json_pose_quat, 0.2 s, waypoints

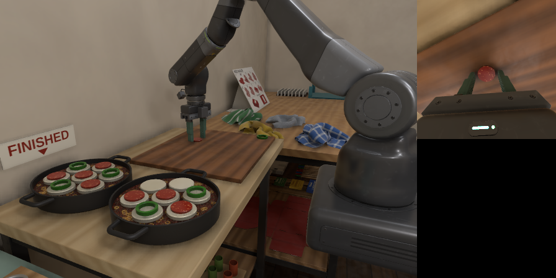R 606 -272 30, -1 0 -100, -30 -95 0, 52. Base. Camera 140 616 320, 41 -87 -29, -91 -42 -1
{"arm": {"position": [0.606, -0.272, 0.030], "rotation": [0.000, 0.988, -0.154, -0.003], "gripper": 0.052}, "base": [0.000, 0.000, 0.000]}

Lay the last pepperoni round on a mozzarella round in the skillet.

{"arm": {"position": [0.606, -0.272, 0.028], "rotation": [-0.001, 0.988, -0.155, -0.002], "gripper": 0.049}}
